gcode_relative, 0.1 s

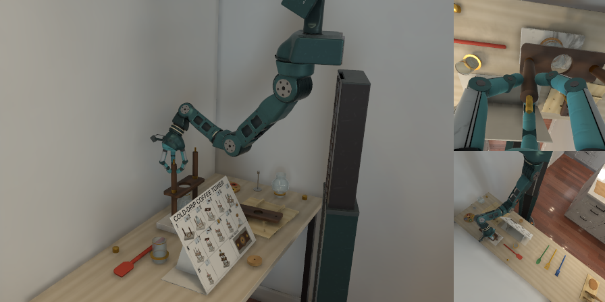R 536 -199 281, 0 0 -100, -69 -73 0, 22, tips 0 -19 150, 16 9 151, -17 10 152. Base. Camera 82 1689 1094, 12 -93 -35, -99 -14 3

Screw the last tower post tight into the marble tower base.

G91 G1 X0.5 Y-0.2 Z-0.1 A-0.3 B0.0 C2.0 S18.5
M100 (thumb) 0.0 4.7 -1.2
M100 (index) -4.6 -2.4 -2.2
M100 (middle) 5.2 -3.1 -2.8
